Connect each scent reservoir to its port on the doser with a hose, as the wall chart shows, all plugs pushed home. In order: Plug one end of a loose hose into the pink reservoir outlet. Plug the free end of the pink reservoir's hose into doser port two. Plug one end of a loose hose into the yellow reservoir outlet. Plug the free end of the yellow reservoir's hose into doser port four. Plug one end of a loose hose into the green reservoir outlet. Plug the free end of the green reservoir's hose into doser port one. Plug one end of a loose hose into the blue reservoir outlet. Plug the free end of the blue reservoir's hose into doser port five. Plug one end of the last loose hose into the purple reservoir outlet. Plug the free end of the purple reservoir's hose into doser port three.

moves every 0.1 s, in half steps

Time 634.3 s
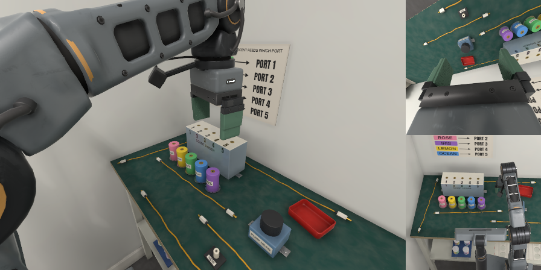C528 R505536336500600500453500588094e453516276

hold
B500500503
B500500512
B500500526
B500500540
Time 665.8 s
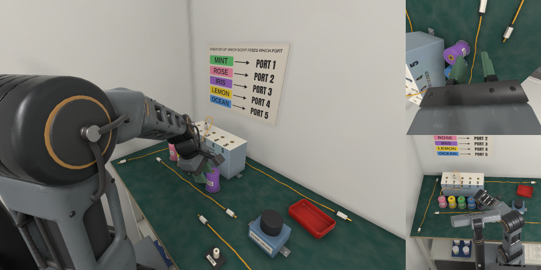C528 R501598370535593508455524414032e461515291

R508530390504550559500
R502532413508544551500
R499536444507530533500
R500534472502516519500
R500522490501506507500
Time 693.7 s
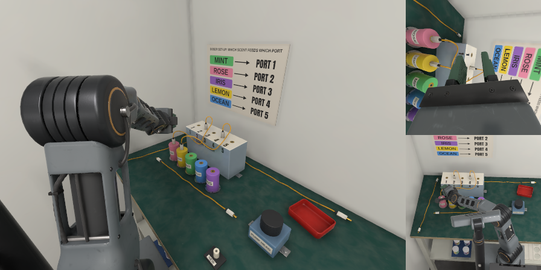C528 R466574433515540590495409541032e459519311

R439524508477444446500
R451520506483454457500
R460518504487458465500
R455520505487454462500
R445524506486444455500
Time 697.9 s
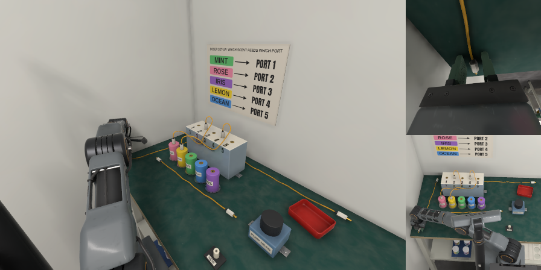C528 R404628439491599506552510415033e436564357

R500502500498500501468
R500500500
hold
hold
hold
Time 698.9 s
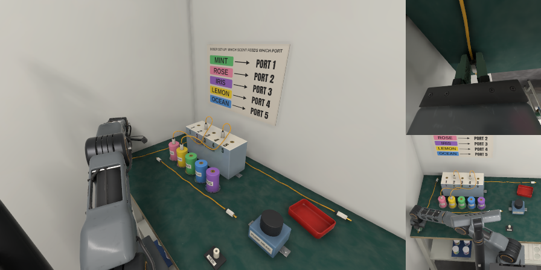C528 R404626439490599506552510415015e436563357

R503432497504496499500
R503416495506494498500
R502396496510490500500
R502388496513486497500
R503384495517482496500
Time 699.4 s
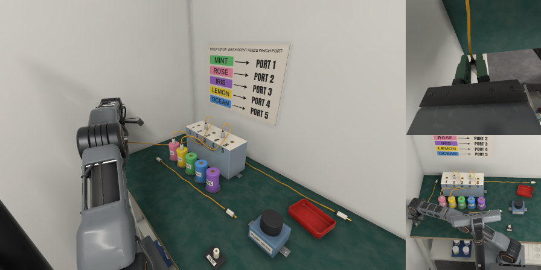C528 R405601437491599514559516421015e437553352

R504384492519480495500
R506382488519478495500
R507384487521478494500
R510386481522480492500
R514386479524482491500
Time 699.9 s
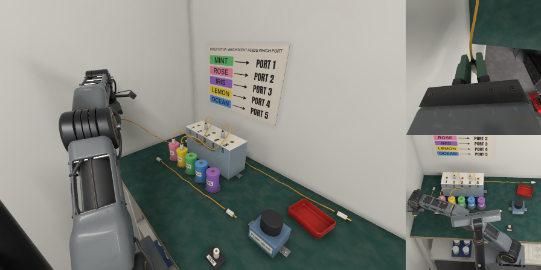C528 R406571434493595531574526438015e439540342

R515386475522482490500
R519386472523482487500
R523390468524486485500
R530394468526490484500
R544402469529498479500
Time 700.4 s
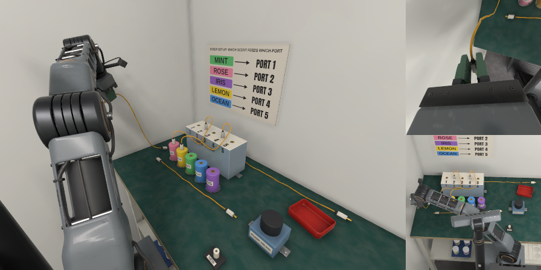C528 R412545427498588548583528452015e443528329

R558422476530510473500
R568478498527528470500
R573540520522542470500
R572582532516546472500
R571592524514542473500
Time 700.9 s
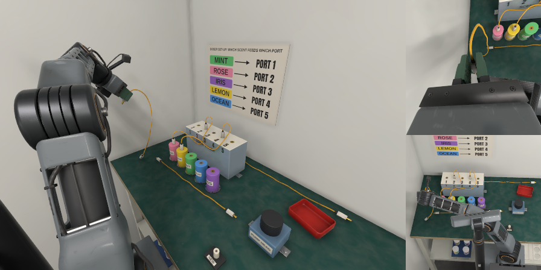C528 R431546428537571560574517435015e446524321

R574594515513538471500
R576594505513536469500
R580590494513532466500
R585582485515526465500
R591576475517520461500
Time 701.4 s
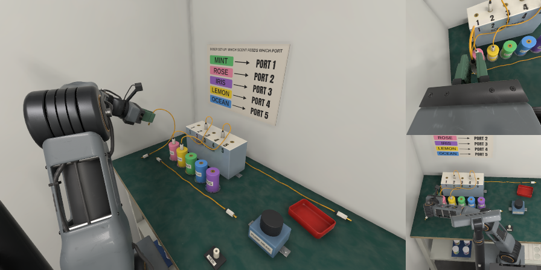C528 R451568427570547554557508418015e446525323

R590572468519514456500
R586568463520506455500
R582568464522498457500
R567564471516490466500
R553558483511488476500
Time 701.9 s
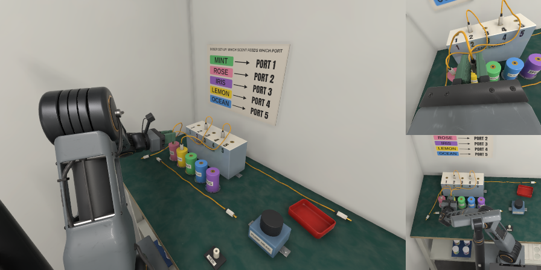C528 R470584419581513558558502419015e449526326

R537544495507490487500
R525534503
R513516503
R504506502
hold
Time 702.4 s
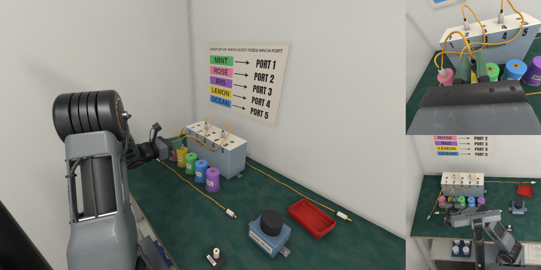C528 R476591419579506562562500421015e450528330

hold
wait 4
R516502497
R532504495500500497500
R544510490
R545514489500500500500
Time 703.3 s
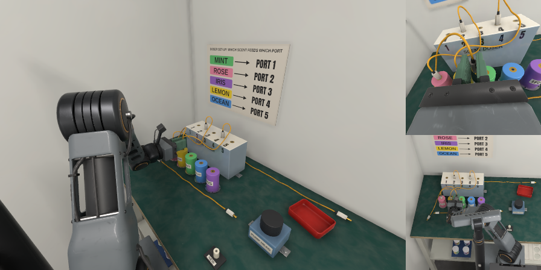C528 R481592418579505562562500421015e452528331

R539520491
R528522493
R515522496
R506516498
hold
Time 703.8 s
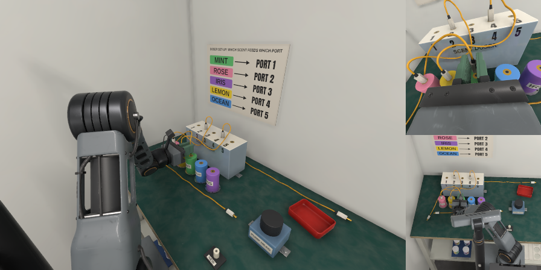C528 R488597417579505562562500421015e454529333

hold
hold
R500504500
R500508500
R500510500
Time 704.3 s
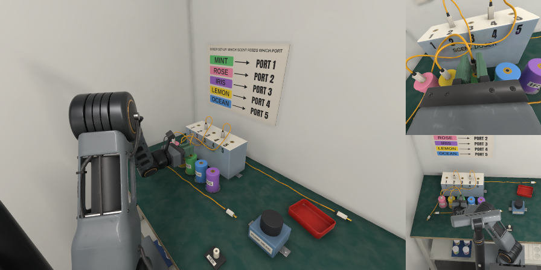C528 R488598417579505562562500421015e454530334

R500510500
R500510500
R500510500
hold
hold
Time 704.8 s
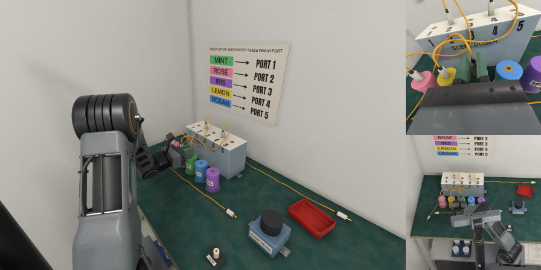C528 R488600417579505562562500421015e454531335

hold
R500510500
R500516500
R500518500
R500520500
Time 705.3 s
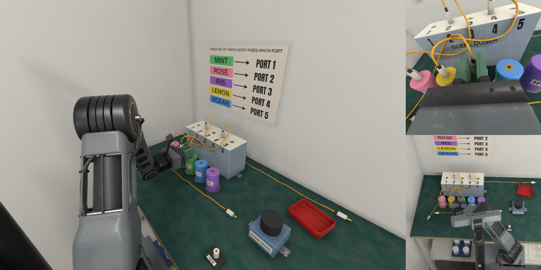C528 R488601417579504562562500421015e454532336

R500520500
R500518500
hold
hold
R500512500
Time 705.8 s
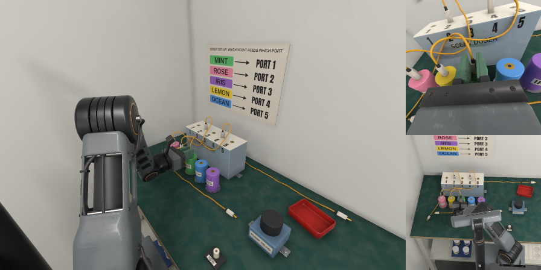C528 R488602417579503562562501421015e454532337

R500506500
R500500500
R500498500
hold
hold
R500496500500500500514
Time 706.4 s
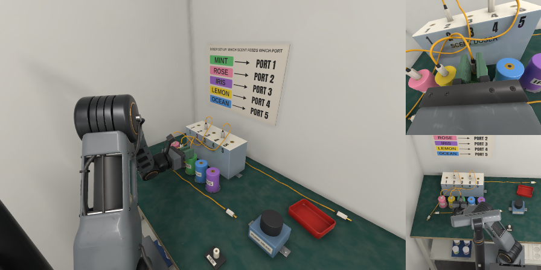C528 R488602417579505562562500421015e454532336

hold
hold
hold
R500502500
hold
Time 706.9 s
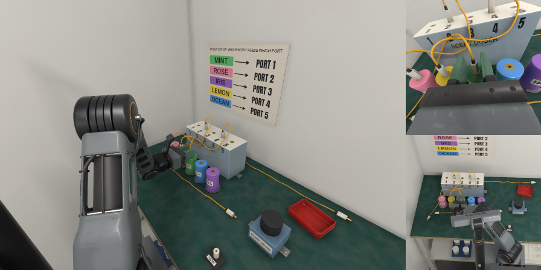C528 R488601417579505562562500421029e454531336

hold
hold
R487498490500500500503
R472494479
R452488467498502501500
R442484467494506505500
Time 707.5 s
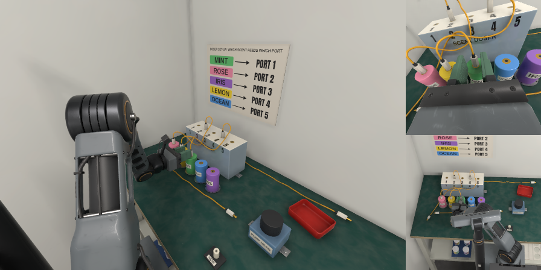C528 R484601414579505561562500421029e451530333

R437488495480516519500
R436498532465522536500
R431514567456518551500
R428522582457510558500
R424522580460500561500
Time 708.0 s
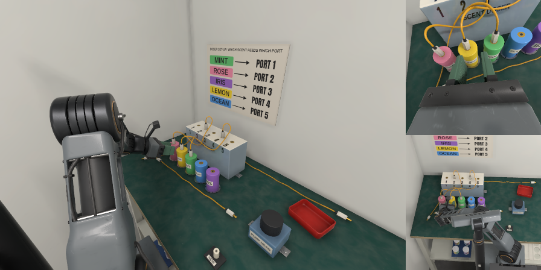C528 R465601422577547543551494414032e446531333

R423520573461496563500
R427516562459498564500
R432514556458500565500
R436508552463498566500
R441504551469498566500
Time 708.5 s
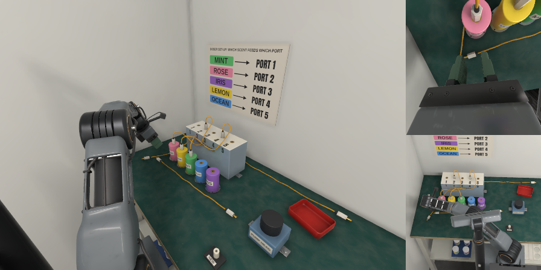C528 R446605438535592518556495417032e446544348

R447504543475492561500
R454508535481488556500
R466514522490488544500
R482522512493490529500
R494520505497494515500
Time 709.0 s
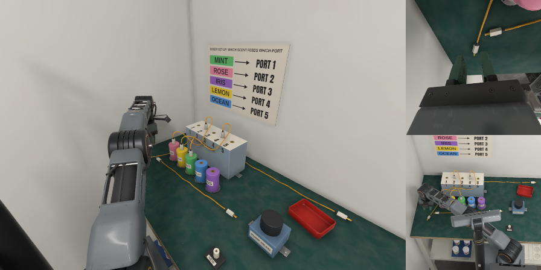C528 R435607446492600505563509423032e450563360

R501512502
hold
R502500499
hold
hold
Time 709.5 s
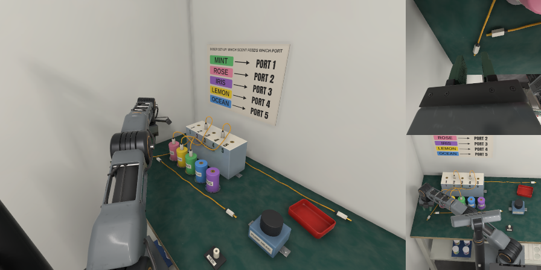C528 R435609447489599505563511423032e450563360

R496518498500498500507
R491536495500494500500
R489550493500492500500
R491556495500492500500
R493556498
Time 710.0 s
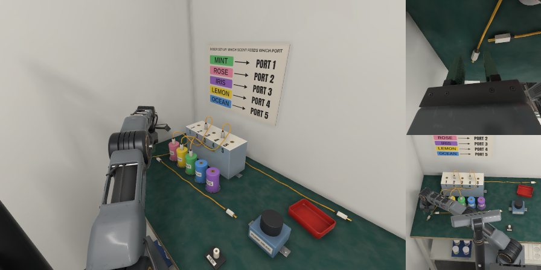C528 R433619446489599504567511427039e450563360

R494550499500496500500
R497538500
R500530500
R498522501
R498514501
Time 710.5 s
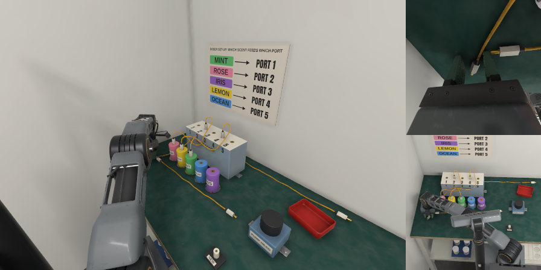C528 R432628446489599504568511427039e449565361

R500508500
hold
hold
R500502500500500500462
R500500500
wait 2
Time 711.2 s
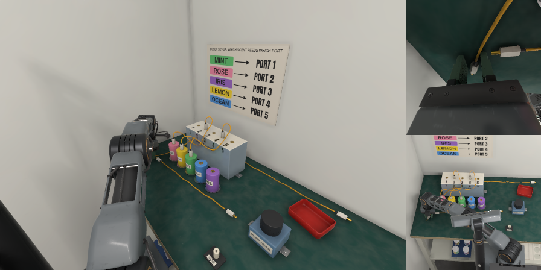C528 R432628446489599504568511427024e449566361

hold
hold
hold
hold
R502482499
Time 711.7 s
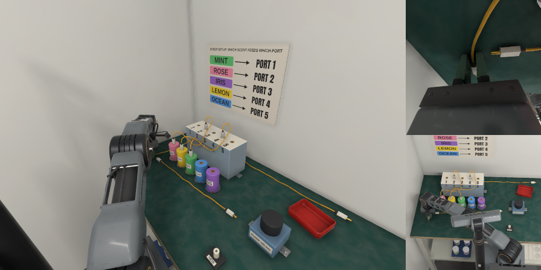C528 R432628446489599504568511427014e449566361

R503460497499500498500
R506436498502500493500
R510420502507498484500
R516418513516494466500
R520428525524494450500
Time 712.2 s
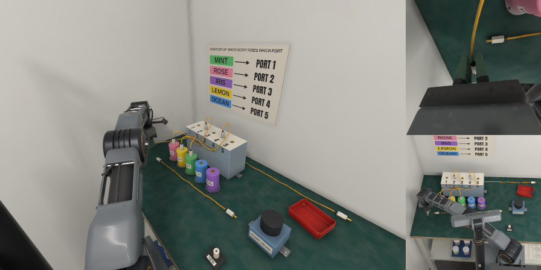C528 R434612447501600510570506429013e447560358

R522436534530494442500
R520434538533496442500
R522428539537496444500
R520422540540496444500
R526416538542498447500
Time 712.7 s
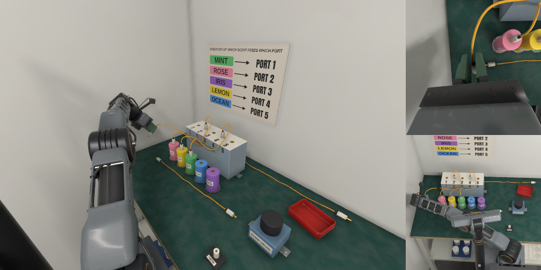C528 R440592457550576541571490431013e440559356

R535416536546500452500
R562426529547504459500
R586438517546506468500
R605452502539508476500
R610460490534508478500
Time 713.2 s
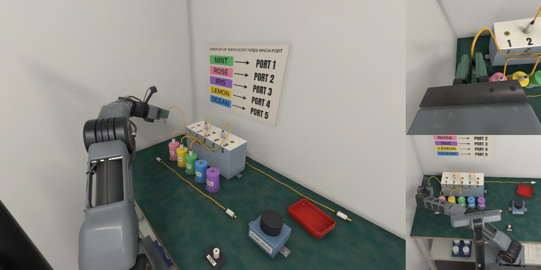C528 R460575461571538559565496424013e443549351

R610456486533508473500
R602454489533506468500
R587478502528504472500
R569508511521502478500
R544528516510500487500
